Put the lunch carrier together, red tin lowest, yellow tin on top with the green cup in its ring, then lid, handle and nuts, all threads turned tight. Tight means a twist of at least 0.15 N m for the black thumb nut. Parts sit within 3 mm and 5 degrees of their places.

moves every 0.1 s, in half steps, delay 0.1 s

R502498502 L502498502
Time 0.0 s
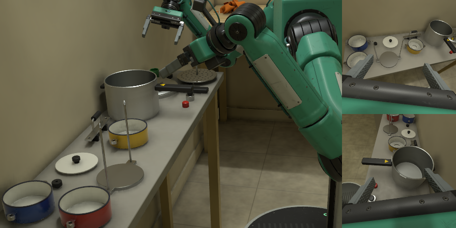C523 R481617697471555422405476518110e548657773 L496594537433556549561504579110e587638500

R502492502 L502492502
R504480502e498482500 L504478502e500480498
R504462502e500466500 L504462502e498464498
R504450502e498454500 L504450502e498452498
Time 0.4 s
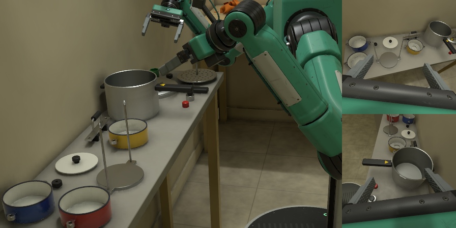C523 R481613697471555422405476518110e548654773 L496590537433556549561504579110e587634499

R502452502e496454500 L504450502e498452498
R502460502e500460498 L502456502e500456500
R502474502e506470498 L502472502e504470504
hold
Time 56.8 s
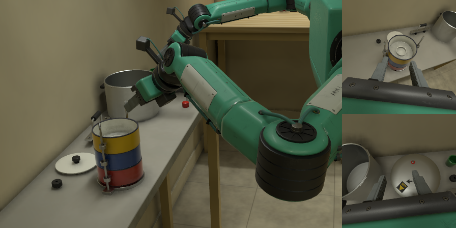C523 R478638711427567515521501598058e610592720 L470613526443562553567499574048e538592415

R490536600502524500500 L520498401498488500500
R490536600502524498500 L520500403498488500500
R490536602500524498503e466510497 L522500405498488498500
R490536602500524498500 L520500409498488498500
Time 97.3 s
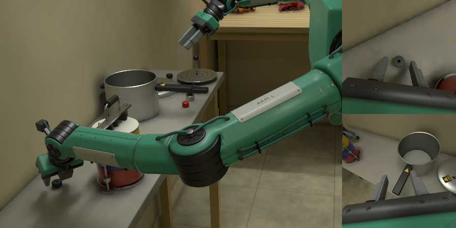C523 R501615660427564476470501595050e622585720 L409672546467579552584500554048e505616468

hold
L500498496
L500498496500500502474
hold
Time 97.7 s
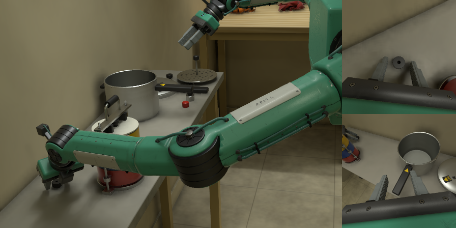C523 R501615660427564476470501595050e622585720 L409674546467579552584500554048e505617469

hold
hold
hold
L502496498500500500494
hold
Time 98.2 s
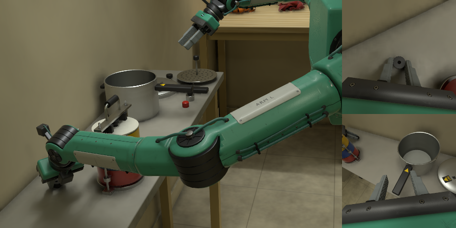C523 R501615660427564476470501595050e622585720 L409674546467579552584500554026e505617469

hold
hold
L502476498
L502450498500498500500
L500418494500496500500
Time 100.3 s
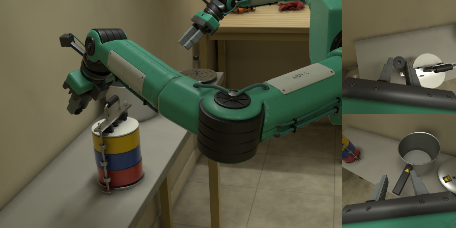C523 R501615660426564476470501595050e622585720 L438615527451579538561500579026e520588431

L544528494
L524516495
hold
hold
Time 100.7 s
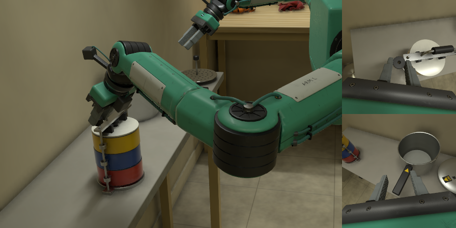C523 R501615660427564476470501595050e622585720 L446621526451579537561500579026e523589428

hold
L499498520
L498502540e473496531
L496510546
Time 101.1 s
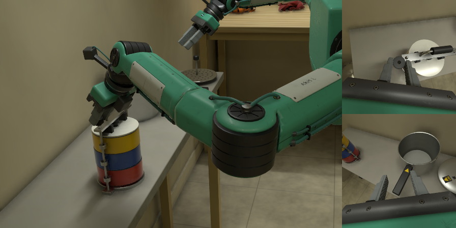C523 R501615660426564477470501595050e622585720 L445621530452579537561500579026e521589431

L497514536
L499510518
hold
hold
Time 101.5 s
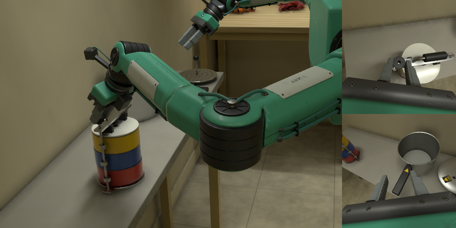C523 R501615660427564476470501595050e622585720 L445623535451579537561500579026e518589434

hold
hold
L502502500
L502506500
L502510498
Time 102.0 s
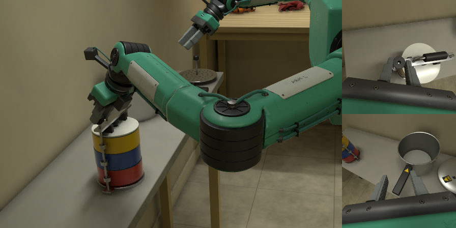C523 R501615660427564476470501595050e622585720 L445624535451579537561500579026e518590434

L502510498
L504510498
L504510498
L502510500
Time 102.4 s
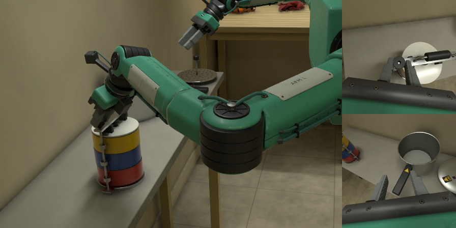C523 R501615660427564476470501595050e622585720 L445626535451579537561500579026e518591434

L502514500
L502498498
hold
hold
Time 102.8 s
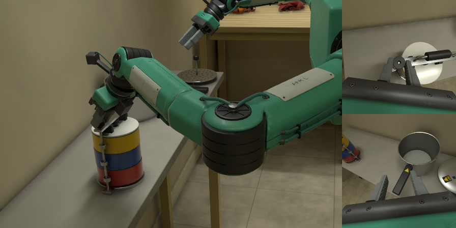C523 R501615660427564476470501595050e622585720 L445626535451579537561500579026e518591434

hold
hold
hold
L502500500494500494510
L502502500489500486507
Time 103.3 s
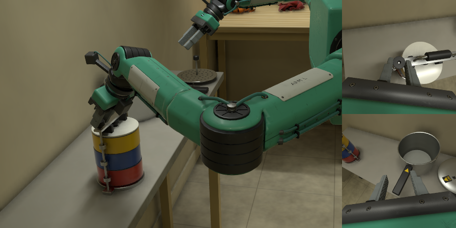C523 R501615660427564476470501595050e622585720 L445626535451579537561500579026e518591434

L502504500481500475500
L500502498475498467500
L500502500472500463500
L502500498470500463500
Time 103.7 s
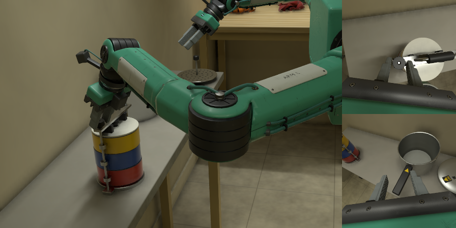C523 R501615660427564477470501595050e622585720 L445627535468592524560500580033e510586445

L504500498470500463500
L502498498473500465500
L502498498479500473500
L502498496485500483500
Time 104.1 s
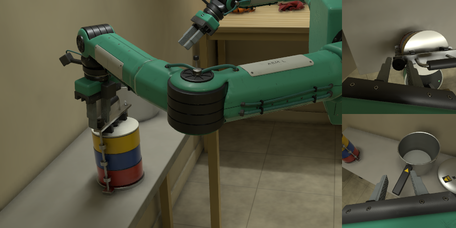C523 R501615660427564476470501595050e622585720 L445627535494600505561499580033e504581459

L502500496492500492500
L502498496
hold
hold
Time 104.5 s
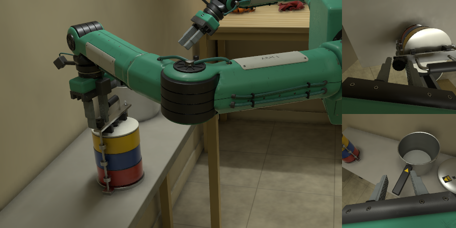C523 R501615660427564476470501595050e622585720 L445627535500600500561500580033e503581462

L502500498500524500489
L502500498500550500500
L502500498500580502500
L502500498500602502500
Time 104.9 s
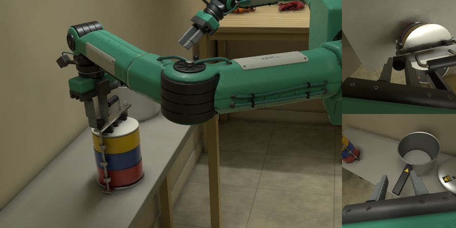C523 R501615660427564476470501595050e622585720 L445627535500600500578500563026e502581462

L500500498500612502500
L500500498500614500494
L500500498500614502500e500496502
L500500498500616502500
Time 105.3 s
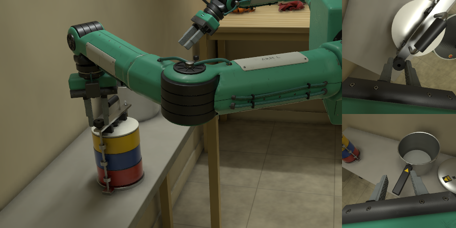C523 R501615660426564476470501595050e622585720 L445627535500600500599500488026e502581462

L500500498500616502500
L500500498502614502500
L500500498502614502500
L500500498502614502500
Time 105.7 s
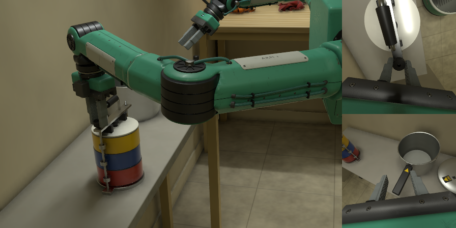C523 R501615660427564476470501595050e622585720 L445627535500600500566500425026e502581462

L500500498500614502500
L500500498500612502500
L500500498502592502500
L500500498502568502500
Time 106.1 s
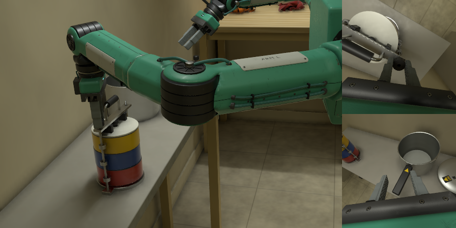C523 R501615660427564476470501595050e622585720 L445627535500600499482500402026e502582462

L502500498502536502500
hold
L502500498500502500500
hold
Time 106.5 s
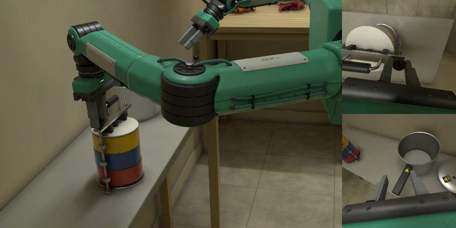C523 R501615660427564476470501595050e622585720 L445627535500600500460500408026e502582462

hold
L502500500500478500510
L502500498500452500507
L500500498500424500500
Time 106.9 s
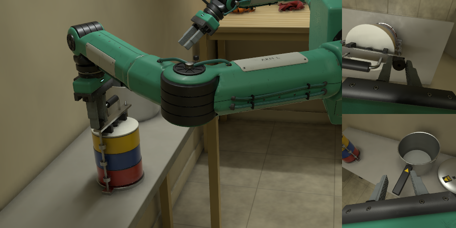C523 R501615660427564476470501595050e622585720 L445627535500600500475500403033e502582462

L500498498500402500500e500496502
L502496498500392500500
L504496498500392500500
L502498496502390500500
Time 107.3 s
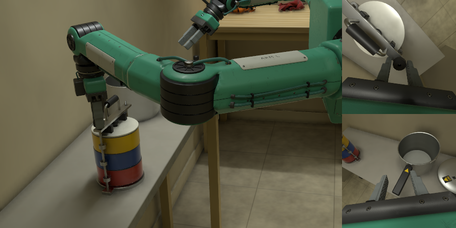C523 R501615660427564476470501595050e622584720 L445627535500600499538500407033e502581462

L502498498502390498500
L502500498500390498500
L502500498500390498500
L502498498500390500500
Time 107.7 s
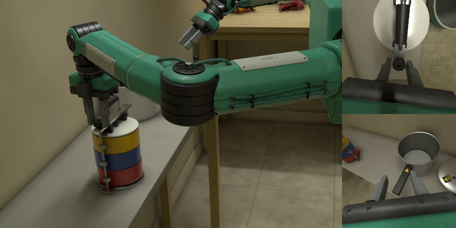C523 R501615660427564476470501595050e622584720 L445627535500600500593500462033e502582462

L502496496500390500500e500496502
L502498496500390500500
L502498498500390500500
L502498498500392500500
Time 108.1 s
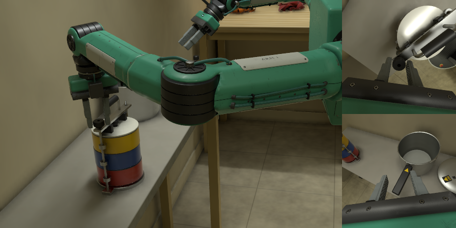C523 R501615660427564477470501595050e622585720 L445627535500600500587500549033e502581462

L502498498500392498500
L502498498500390498500
L502498498500390500500
L502500498500390500500e500492502
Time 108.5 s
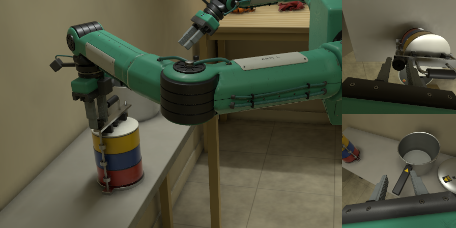C523 R501615660427564476470501595050e622585720 L445627535500600500536500593033e502581462

L502498496500394500500
L502498498500412500500
L502498498500438500489
L502500498500486500500
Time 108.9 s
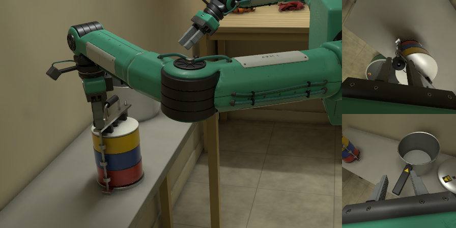C523 R501615660427564476470501595050e622585720 L445627535500600500465500594026e503580462

L502498498500534500500
L502498498502574500500
L502498498502598500494
L502498498500608502500
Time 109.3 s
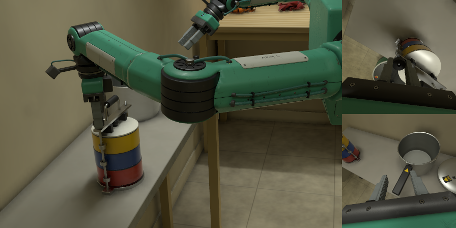C523 R501615660427564476470501595050e622585720 L445627535500600500498500600026e503580462

L502498498500610502500
L502498498500610502500
L502498498500610502500
L502498498500610502500
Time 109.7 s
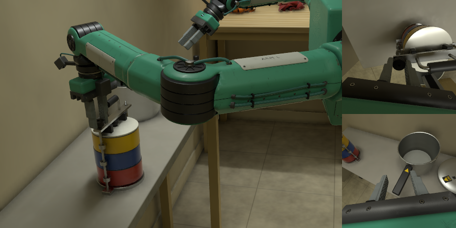C523 R501615660427564476470501595050e622585720 L445627535500600500570500571026e502581462

L502498498500610502500
L502498498500610502500
L502498498500610502500
L502498498500610502500e500496502
